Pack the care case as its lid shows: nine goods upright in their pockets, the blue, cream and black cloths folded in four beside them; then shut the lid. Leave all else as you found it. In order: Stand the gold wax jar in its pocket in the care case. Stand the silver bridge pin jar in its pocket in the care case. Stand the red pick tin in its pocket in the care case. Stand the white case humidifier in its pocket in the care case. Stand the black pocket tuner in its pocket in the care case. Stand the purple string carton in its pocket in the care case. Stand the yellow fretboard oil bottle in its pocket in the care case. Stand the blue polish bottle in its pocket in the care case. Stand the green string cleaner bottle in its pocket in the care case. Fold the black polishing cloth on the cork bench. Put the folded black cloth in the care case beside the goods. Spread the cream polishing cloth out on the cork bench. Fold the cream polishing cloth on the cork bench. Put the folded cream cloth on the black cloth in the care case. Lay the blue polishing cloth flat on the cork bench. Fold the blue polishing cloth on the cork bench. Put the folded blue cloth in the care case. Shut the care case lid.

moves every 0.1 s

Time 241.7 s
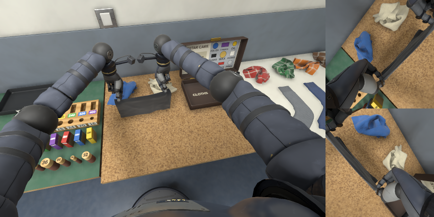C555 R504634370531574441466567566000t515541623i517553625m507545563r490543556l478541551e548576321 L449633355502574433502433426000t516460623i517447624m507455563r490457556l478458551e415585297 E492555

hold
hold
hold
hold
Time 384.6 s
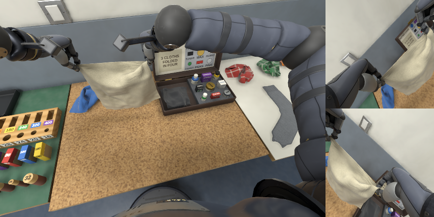C555 R489576351492598519463479591000t514541623i517552624m507545563r490543556l478542551e583547321 L430576344503598520486521403000t516460625i516447626m506455563r490457556l478458551e368556258 E492555

R499503504 L499501504500499500500
R499507509499501499500 L497503508500499501500
R498511514 L496505513499499501500
R497514517499502498500 L494506517499498501500
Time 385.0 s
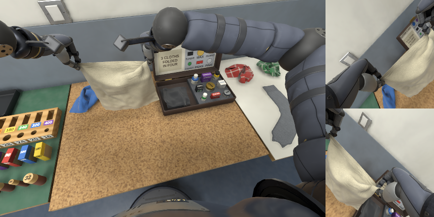C555 R488580356494598518464481591000t514541623i517552624m507545563r490543556l478542551e581548321 L429577348502598520488520403000t516460625i516447626m506455563r490457556l478458551e369557260 E492555

R496515519500502498500e491504503 L493506519499498502500
R496515519500502498500e491504504 L493506519499498502500
R497515519499503499500e492504503 L493506518499498501500
R497517518499503499500 L493508517499497502500
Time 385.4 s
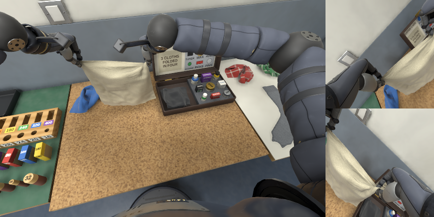C555 R487586364496598517467483593000t514541623i517552624m507545563r490543556l478542551e578550322 L426580356499598518490518402000t516460625i516447626m506455563r490457556l478458551e371558265 E492555

R498518515 L495511515
R500521512 L496515512
R501523509500500499500 L497519509500500500500
R501523506 L498519506
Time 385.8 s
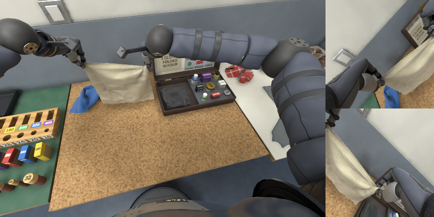C555 R486595368497599517467483593000t514541623i518552624m507545563r490543556l478542551e575554323 L425587361498599517491517402000t516460625i516447626m506455563r490457556l478458551e373561268 E492555

R502521499 L499520497
R503519491501501500500 L500518489
R504518486 L500518483501499500500
R504517484501500500500 L501517482
